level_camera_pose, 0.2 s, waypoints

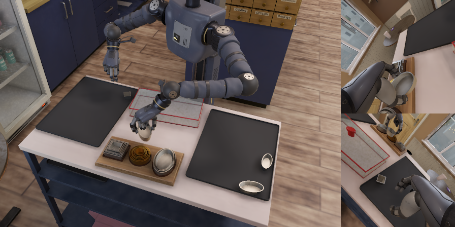R -269 944 1314, 0 100 0, -9 0 -100, 45, tips 15 17 124, 23 77 126, 6 77 125, -10 40 66, -21 39 59. L -96 929 914, -5 99 -9, 97 7 23, 55, tips 15 -9 124, 23 -79 126, 6 -80 126, -10 -43 56, -22 -42 51. Base. Camera 1039, 1 68 74, 100 -2 0
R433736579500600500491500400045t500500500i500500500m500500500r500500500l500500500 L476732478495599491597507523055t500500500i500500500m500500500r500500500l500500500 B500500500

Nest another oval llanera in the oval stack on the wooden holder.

R438738572500600500502500400045l500499500 L484733468494599489600507503040t500488499i499505500m500507499
